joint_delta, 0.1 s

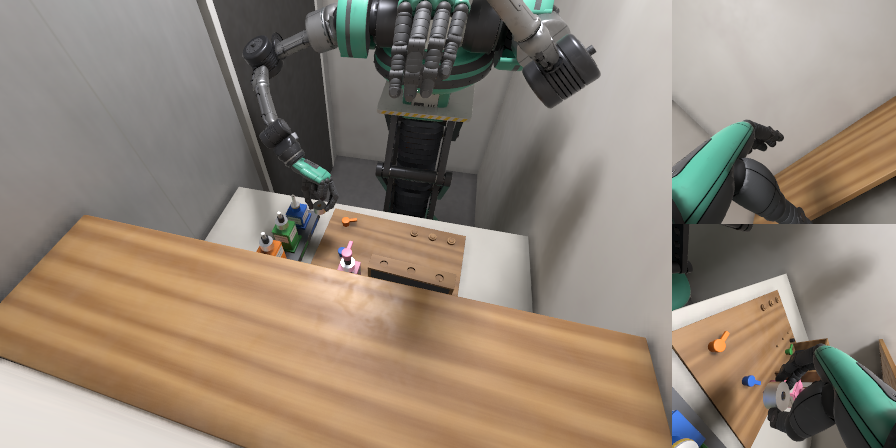R joints 15 72 -29 115 100 -48 -91, 420 -224 161, 48 9 -87, -16 99 1, 30, tips 15 25 124, 24 70 125, 7 70 125, -10 43 57, -22 42 51. L joints 96 8 -48 83 25 -96 46, 582 2 624, 50 0 -87, -87 0 -50, 96, tips 15 12 123, 21 -106 124, 4 -106 125, -13 -107 122, -28 -104 102. Torso joints 354. Base. Camera 980 46 855, -57 -23 -78, -28 96 -8

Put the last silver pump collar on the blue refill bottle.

R426605577478684470334485t501509498i499495499m500496499r500500500l500500500
